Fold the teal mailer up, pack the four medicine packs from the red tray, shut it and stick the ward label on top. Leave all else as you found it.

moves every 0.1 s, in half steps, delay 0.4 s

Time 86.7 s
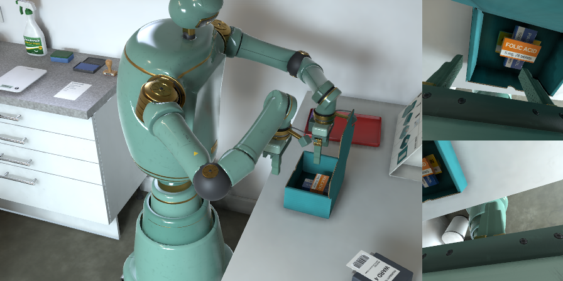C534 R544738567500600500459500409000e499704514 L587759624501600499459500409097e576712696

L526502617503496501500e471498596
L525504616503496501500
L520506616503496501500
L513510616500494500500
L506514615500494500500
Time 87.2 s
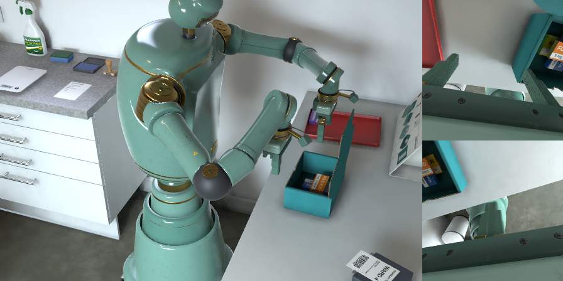C534 R544738567500600500459500409000e499705514 L595759653500600499460499408110e571711722

L496520614
L492524615502496499500
L488526612502494499500
L488526612500494500500
L489526614500496500500
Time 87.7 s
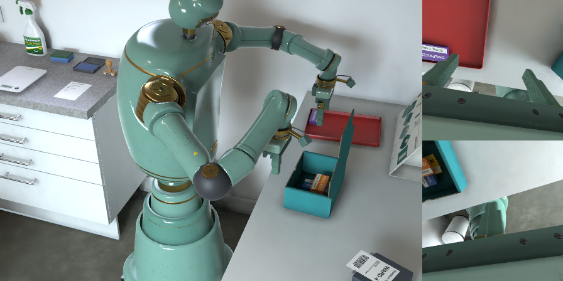C534 R544738567500600500459500409000e499704514 L597762683500600499464499407110e558708745

L488524605500496500500
L493512567
L497502525503498501500
hold
L501500497
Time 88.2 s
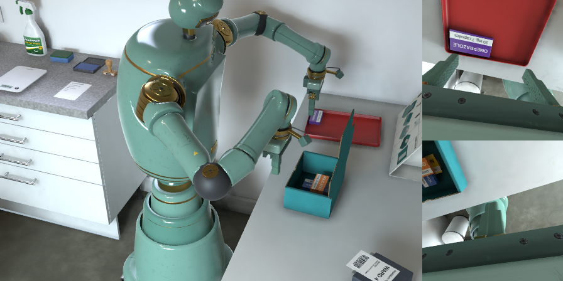C534 R544738567500600500459500409000e499705514 L594769712500600499468499405110e541699760

L502504499
L512526488
L522550478
L523558477
L517552485
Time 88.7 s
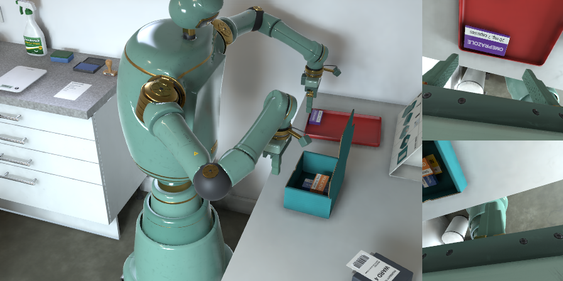C534 R544738567500600500459500409000e499704514 L594770715500600500469500405110e540698761

L509540492
L502530496
L502518499
L500506500
hold
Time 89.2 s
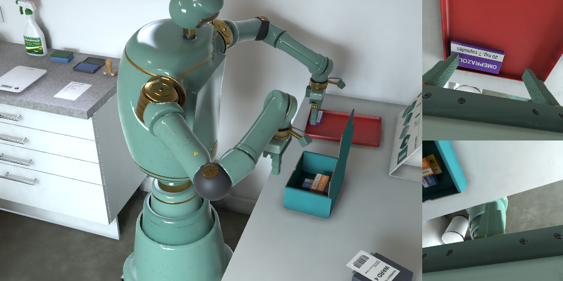C534 R544738567500600500459500409000e499704514 L599783711499600500469500405110e546707756

hold
L498502492
L495502484
L494502478
L493502476
